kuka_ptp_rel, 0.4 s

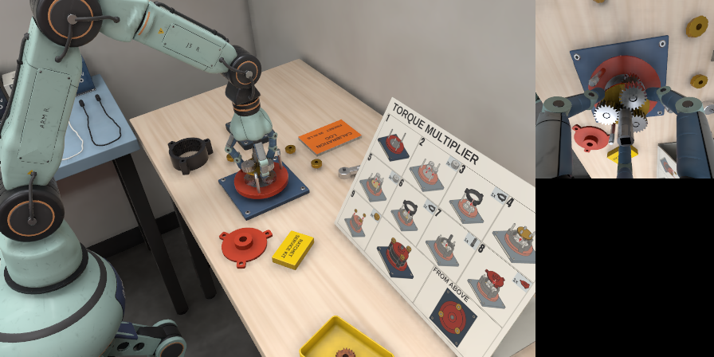R joints -1 16 106 -1 47 40, 445 7 76, 1 -1 -100, 79 -62 1, 64, tips 0 -40 146, 35 21 146, -35 20 146. Torso joints 228. Base. Camera 122 -908 791, 27 74 -62, 89 -44 -14

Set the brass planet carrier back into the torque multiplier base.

PTP_REL {A1 0.01, A2 0.95, A3 0.38, A4 0.00, A5 -1.33, A6 -0.48}
GRIP(49.5)
